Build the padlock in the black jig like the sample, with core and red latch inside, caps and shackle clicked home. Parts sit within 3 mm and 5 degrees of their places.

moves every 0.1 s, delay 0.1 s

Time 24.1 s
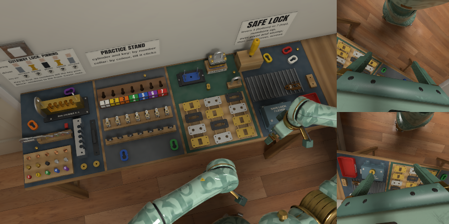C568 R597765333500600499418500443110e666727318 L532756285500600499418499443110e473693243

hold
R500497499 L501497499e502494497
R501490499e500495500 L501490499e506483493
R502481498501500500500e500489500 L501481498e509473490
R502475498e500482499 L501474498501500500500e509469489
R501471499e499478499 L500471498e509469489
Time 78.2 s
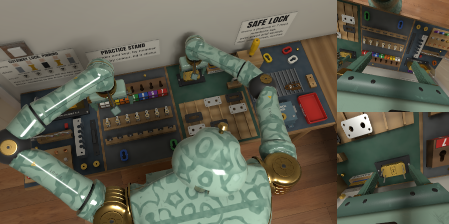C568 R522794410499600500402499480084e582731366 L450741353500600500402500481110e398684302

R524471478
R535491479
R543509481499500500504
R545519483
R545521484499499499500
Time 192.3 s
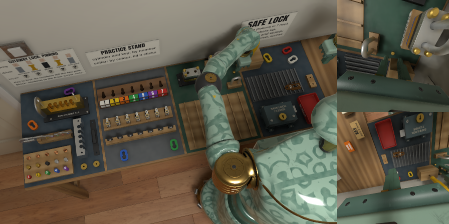C568 R646754400500600500402500480000e712709371 L575805422500600499480501598025e532734366

L499505500501500500500
hold
hold
hold
hold
hold
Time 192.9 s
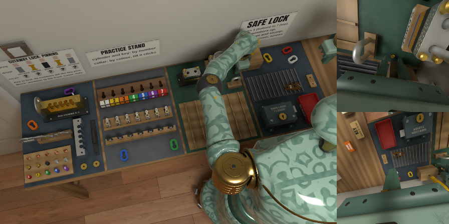C568 R646754400500600500402500480000e712709371 L574808422500600500480500598025e532735366

L500506499
L500512499
L500514499
L500511500
L500506500
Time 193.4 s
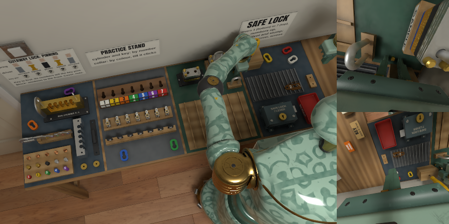C568 R646754400500600500402500480000e712709371 L574813422500600500480500598025e534738365

L500502500
hold
hold
L500499499500500500475
hold
hold
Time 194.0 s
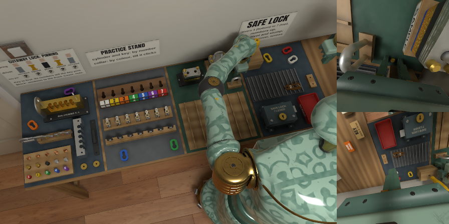C568 R646754400500600500402500480000e712709371 L575814422500600500480500598011e534738365

hold
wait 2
L500483500
L500466500
L500455499
L498453498
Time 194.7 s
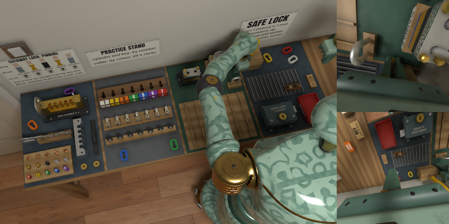C568 R646754400500600500402500480000e712709371 L574804422500600500480500598011e530732366

L495460498500499500500e488474501
L491473497500497500500
L489485497499490500500
L488492497499484500500
L487495497500482500500
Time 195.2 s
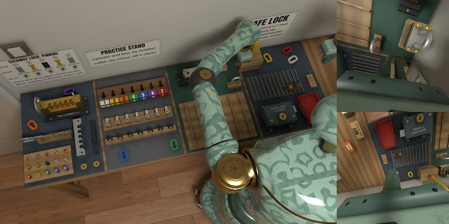C568 R646754400500600500402500480000e712709371 L570789421500600500470500595011e524723366

L485497497500481500500
L484499496500481500500
L483500496500482500500
L482501496500482500500
L483501496499481499500
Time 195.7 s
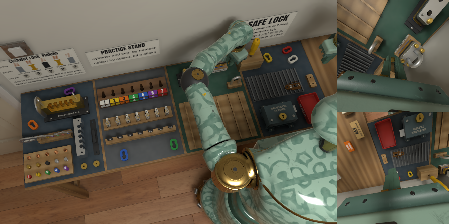C568 R646754400500600500402500480000e712709371 L562788420500600500440500580011e516720363

L483501496499481500500
L482501496500481500500
L482501496500482500500
L482501496500481500500
L482501496500481500500
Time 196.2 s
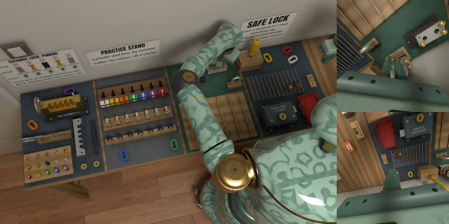C568 R646754400500600500402500480000e712709371 L552789418500600500416500554011e509719361

L482501496500482500500e488493494
L482501495500482500500
L483501495500481500500
L482501496500481500500
L482501496499482500500
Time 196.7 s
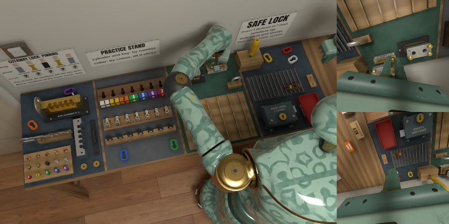C568 R646754400500600500402500480000e712709371 L543790416500600500402500521011e502716357

L482501496500482500500
L482501496500481500500
L482501496500481500500
L484501496500483500500
L491500498500490500500
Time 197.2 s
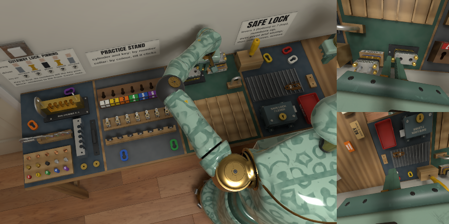C568 R646754400500600500402500480000e712709371 L533791414500600500401500486011e497715354

L496500499
L499500499500499500500
L500500499
hold
hold
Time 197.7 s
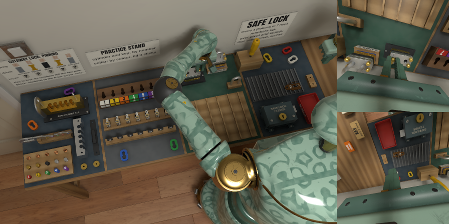C568 R646754400500600500402500480000e712709371 L531791413500600500402500480011e496715353

hold
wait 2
L501507500
L501514500
L500513500
L500508500501500500500
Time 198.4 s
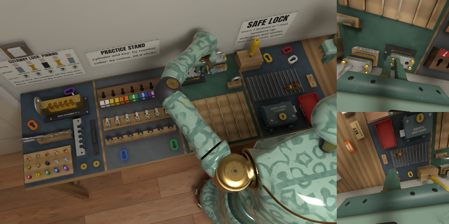C568 R646754400500600500402500480000e712709371 L532795414500600500402500480011e497717354

L500504499
hold
hold
hold
L500500500
L500501500500500500510
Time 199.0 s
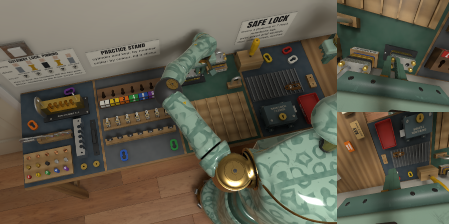C568 R646754400500600500402500480000e712709371 L532797414500600500402500480011e497718354

L500501499500500500509
hold
hold
L500499500
L500494500
L500490500
